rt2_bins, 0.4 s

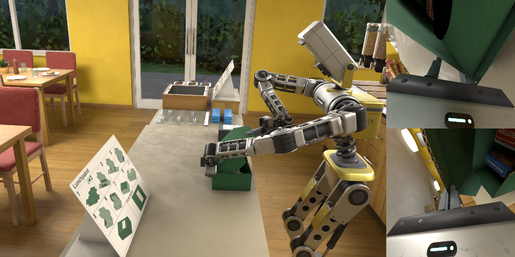R 412 25 222, 86 48 -17, -19 -1 -98, 2. L 582 97 64, 4 -67 -74, -4 74 -67, 40. Base. Camera 551 1459 762, 8 -94 -34, -100 -9 3

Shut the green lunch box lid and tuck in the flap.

0 128 128 110 132 51 127 255 128 128 128 128 128 128 162 128 128 128
